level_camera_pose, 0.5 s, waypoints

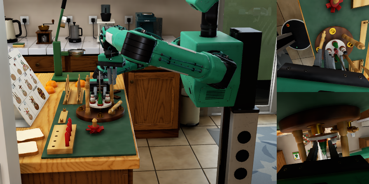R -176 548 1656, 7 25 -97, 100 -1 7, 31. L -112 453 1566, 0 100 0, -97 0 26, 8. Base. Camera 632, 0 30 95, 100 -1 0
R456637664507525403600499507031 L472613642500600500403500526008 B500500500

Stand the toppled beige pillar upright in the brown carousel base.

R459625687509523403597521514080 L476615648511599504428506569033
